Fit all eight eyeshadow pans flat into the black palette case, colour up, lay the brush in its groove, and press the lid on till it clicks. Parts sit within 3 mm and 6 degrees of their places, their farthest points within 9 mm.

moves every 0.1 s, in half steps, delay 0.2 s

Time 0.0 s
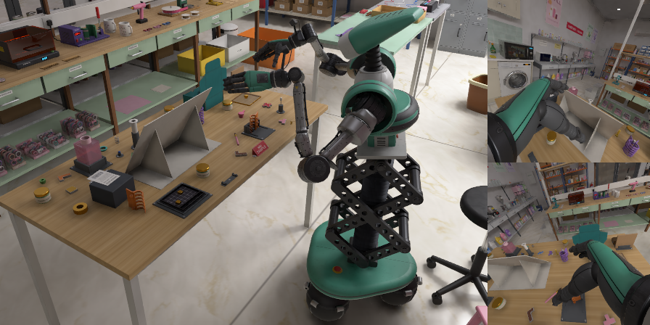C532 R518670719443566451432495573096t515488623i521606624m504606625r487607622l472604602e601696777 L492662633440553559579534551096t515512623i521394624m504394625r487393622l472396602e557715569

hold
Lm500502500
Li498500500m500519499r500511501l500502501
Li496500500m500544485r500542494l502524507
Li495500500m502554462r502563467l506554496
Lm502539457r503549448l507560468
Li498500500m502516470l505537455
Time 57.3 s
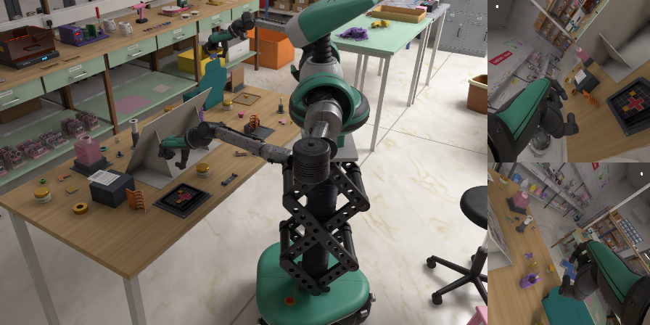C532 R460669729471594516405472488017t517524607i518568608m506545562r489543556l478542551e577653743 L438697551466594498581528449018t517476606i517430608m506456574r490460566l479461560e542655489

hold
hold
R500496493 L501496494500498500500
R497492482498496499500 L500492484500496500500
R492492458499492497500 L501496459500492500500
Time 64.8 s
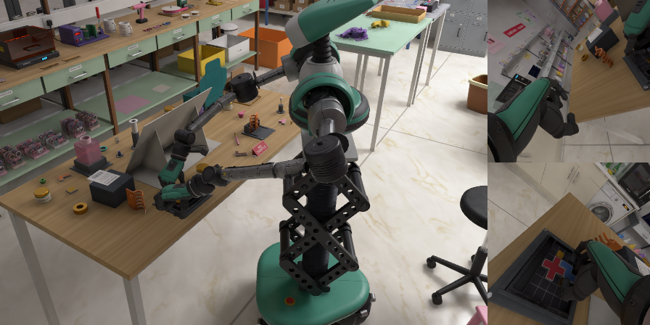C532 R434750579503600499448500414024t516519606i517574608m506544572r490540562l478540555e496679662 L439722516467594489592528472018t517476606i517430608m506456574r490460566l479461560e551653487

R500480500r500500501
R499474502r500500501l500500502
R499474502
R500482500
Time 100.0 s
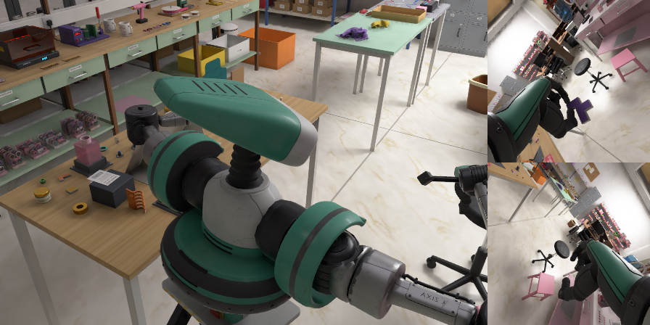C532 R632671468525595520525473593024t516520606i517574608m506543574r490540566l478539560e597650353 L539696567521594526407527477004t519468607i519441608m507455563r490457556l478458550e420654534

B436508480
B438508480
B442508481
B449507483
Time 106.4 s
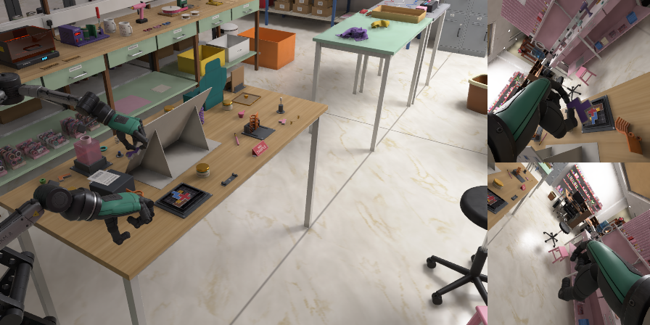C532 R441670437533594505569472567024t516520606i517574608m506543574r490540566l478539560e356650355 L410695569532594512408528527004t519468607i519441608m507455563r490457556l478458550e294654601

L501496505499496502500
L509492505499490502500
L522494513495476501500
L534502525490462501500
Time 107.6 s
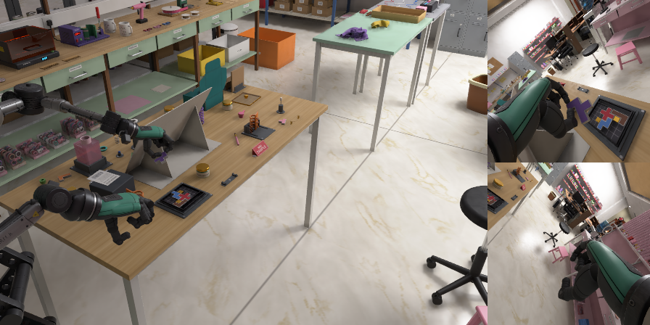C532 R441670437533594505569472567024t516520606i517574608m506543574r490540566l478539560e356650355 L428710585528595512417531453004t519468607i519441608m507455563r490457556l478458550e314664598

L540590531479454527500
L527588521483468525500
L513580513490484517500
L504568505495494509500t499493496
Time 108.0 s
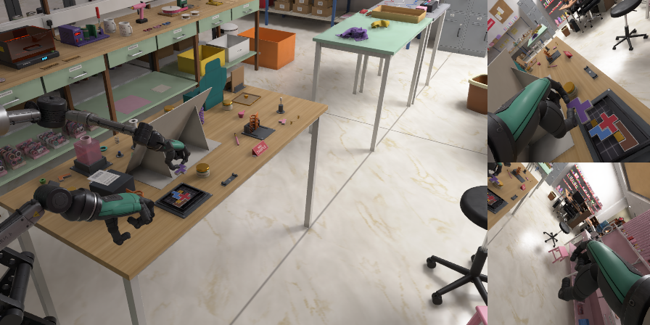C532 R441670437533594505569472567024t516520606i517574608m506543574r490540566l478539560e356649355 L439729593509600504441509420004t519468607i519441608m507455563r490457556l478458550e336671586

L497550501
L498530499
L500516500
hold
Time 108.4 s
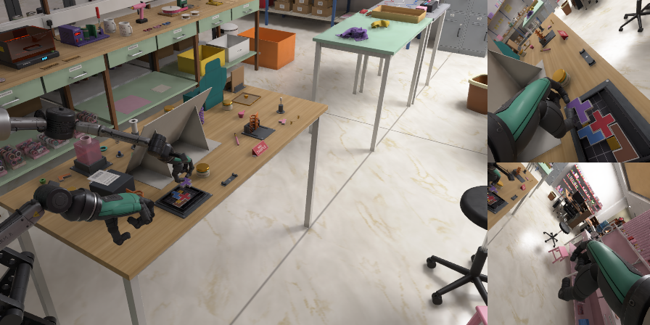C532 R441670437533594505568472567024t516520606i517574608m506543574r490540566l478539560e355650355 L440743594500600499447499415004t519467607i519441608m507455563r490457556l478458550e343676578

L500500500
L500500500
hold
hold
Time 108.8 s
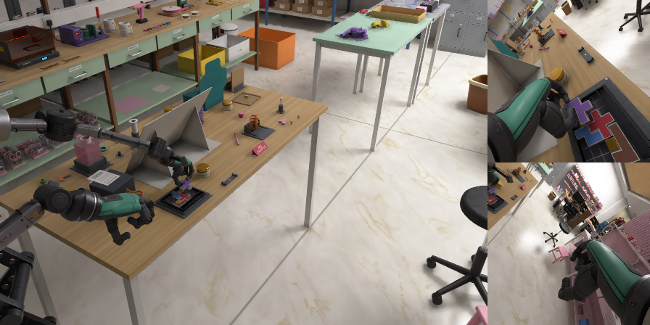C532 R441670437533594505569472567024t516520606i517574608m506543574r490540566l478539560e355649355 L440746594500600499447500415004t519467607i519441608m507455563r490457556l478458550e343677577

hold
L500502500
L501508503
L502510504499500497500
L502510504
L501510503
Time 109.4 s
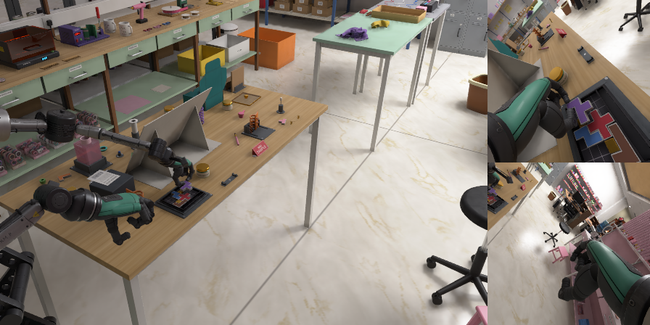C532 R441670437533594505569472567024t516520606i517574608m506543574r490540566l478539560e355650355 L441747595500600499447500416004t519467607i519441608m507455563r490457556l478458550e344677576

L500512500
L500512500
L500512500
L500510500
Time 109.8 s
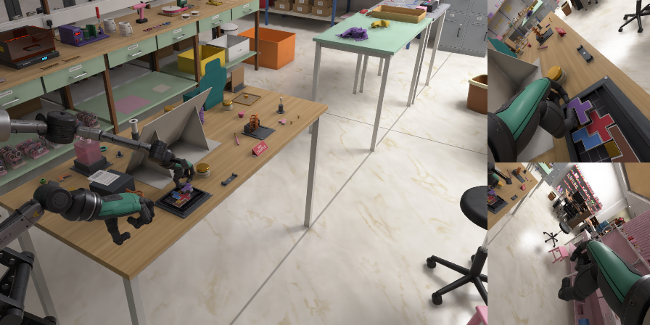C532 R441670437533594505569472567024t516520606i517574608m506543574r490540566l478539560e355650355 L441749595501600499447500415004t519467607i519441608m507455563r490457556l478458550e344678576

L500500500
hold
L500498500
hold
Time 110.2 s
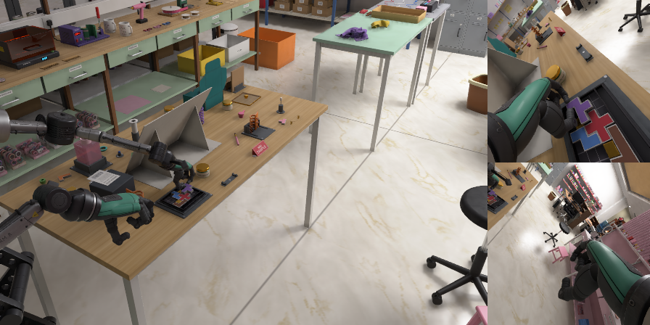C532 R441670437533594505568472567024t516520606i517574608m506543574r490540566l478539560e355649355 L441750595501600499447500415004t519467606i519441608m507455563r490457556l478458550e344679575

hold
hold
hold
L501500498
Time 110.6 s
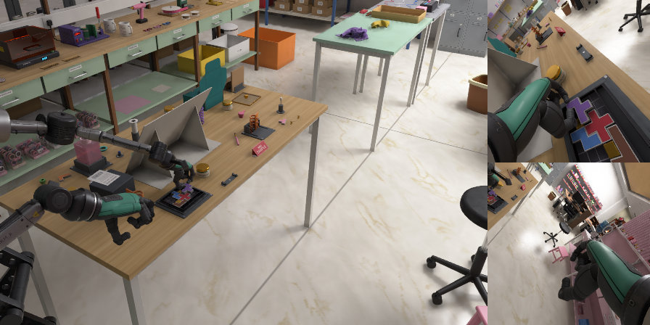C532 R441670437533594505569472567024t516520606i517574608m506543574r490540566l478539560e355650355 L441750595501600499447500415004t519467606i519441608m507455563r490457556l478458550e344679575

L500500496499502502500
hold
L499500497
L500506500
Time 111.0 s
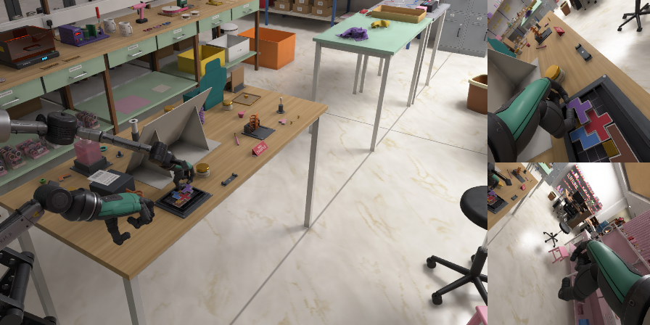C532 R441670437533594505569472567024t516520606i517574608m506543574r490540566l478539560e355650355 L441750594501600499446499416004t519467606i519441608m507455563r490457556l478458550e344679575

L500510500
hold
hold
L499506502
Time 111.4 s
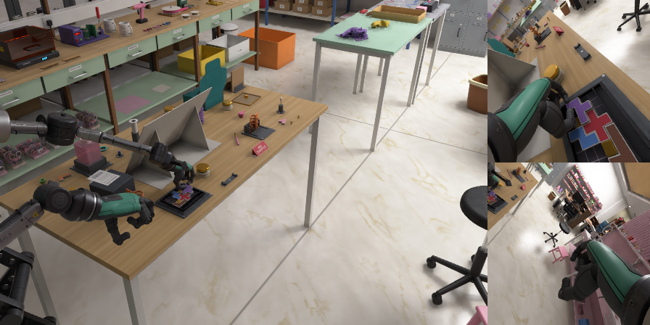C532 R441670437533594505568472567024t516520606i517574608m506543574r490540566l478539560e355649355 L441751594501600499446499416004t519467606i519441608m507455563r490457556l478458550e344679574

hold
L500500500
hold
hold
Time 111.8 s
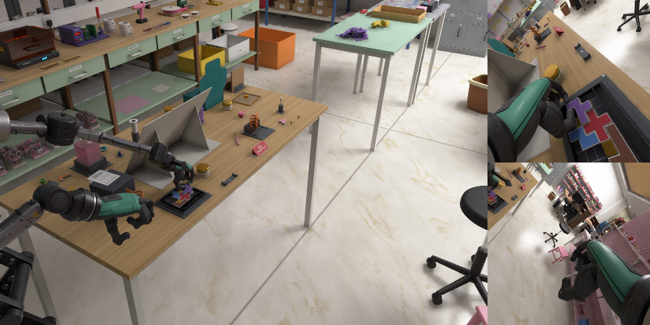C532 R441670437533594505568472567024t516520606i517574608m506543574r490540566l478539560e355649355 L441751594501600499446500416004t519467606i519441608m507455563r490457556l478458550e344679574

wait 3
Lt500495497i501507496
Lt500498499i500503499
L497500501t500501500i500499500
hold
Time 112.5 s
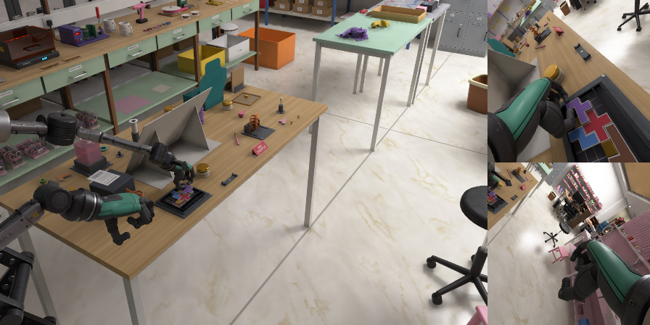C532 R441670437533594505568472567024t516520606i517574608m506543574r490540566l478539560e355650355 L441751594501600499446499416004t519467606i519441608m507455563r490457556l478458550e345679574

Lt500503500i500498500
Lt500503500i500497500
Lt500504500i500495500
Lt500502500i500495500
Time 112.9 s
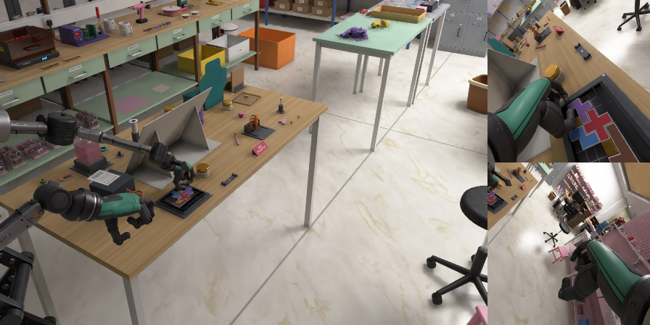C532 R441670437533594505568472567024t516520606i517574608m506543574r490540566l478539560e355650355 L441751594501600499446499416006t519469606i519440608m507455563r490457556l478458550e344679575

Li500496500
Li499498500m500501503r500501502l500501502
Lt499500500m500501507r500503504l500501503
Li499500500m500501508r500502506l501502506
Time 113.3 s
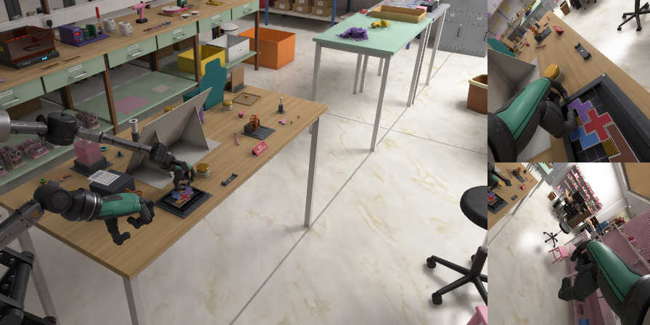C532 R441670437533594505568472567024t516520606i517574608m506543574r490540566l478539560e355650355 L441751594501600499446499416012t519472606i519434608m507455563r490457556l478458550e344679575

L500496500i499501500m500500506r500501504l500501504
L500488500m500500504l500500502
L500474500m500500503r500500502l500500502
L500452500
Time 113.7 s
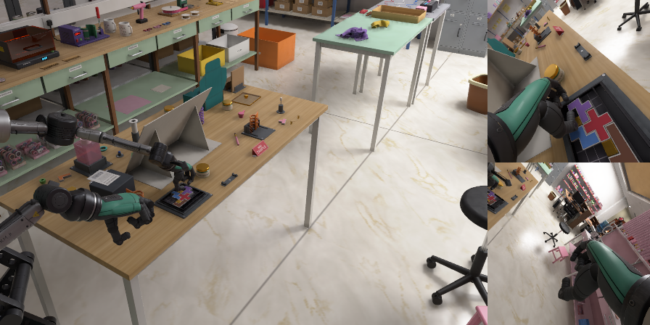C532 R441670437533594505568472567024t516520606i517574608m506543574r490540566l478539560e355650355 L441751594501600499446499416012t518472606i518434608m507457571r490459562l478460556e344679575

L500430500t500502500i500498500r500500502
L500418500t499502500i499497500r500500502l501500502
L500414500t499502500r500500502
L499412502i500499500
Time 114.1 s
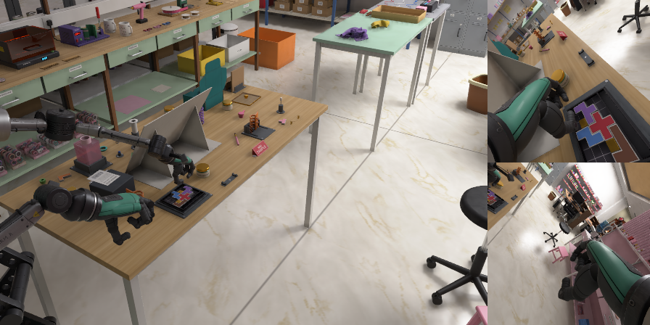C532 R441670437533594505568472567024t516520606i517574608m506543574r490540566l478539560e355650355 L441741594501600499446499416012t518473606i517434608m507457574r490460564l478460558e343676578

L500412500l500501501e495462516
L500412500
L499414502
L494414506502502497500
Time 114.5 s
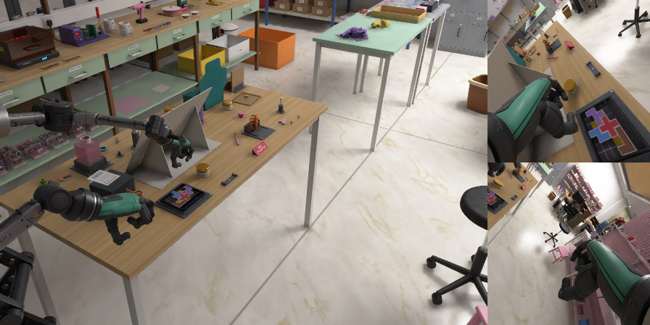C532 R441670437533594505568472567024t516520606i517574608m506543574r490540566l478539560e355649355 L441723594501600499446500416015t517475606i517432608m507457574r490460566l479461560e341669582

L486412512506506490500
L464414530512512484500
L445414546518518478500e406476561
L424414562523524477500e378470565
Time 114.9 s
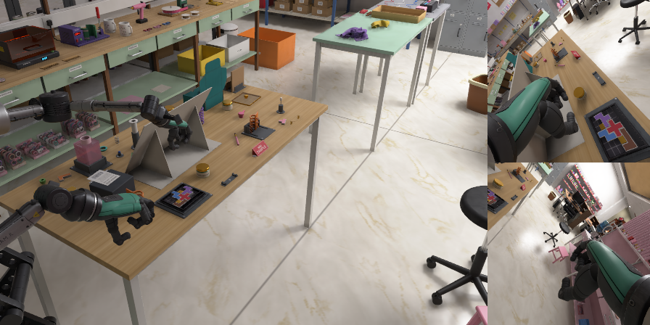C532 R441670437533594505569472567024t516520606i517574608m506543574r490540566l478539560e355649355 L440704596504600501444503417015t517475606i517432608m507457574r490460566l479461560e338663586

L411416573525528478500
L407424580524532484500
L407430582521532492500
L409458583518530501500
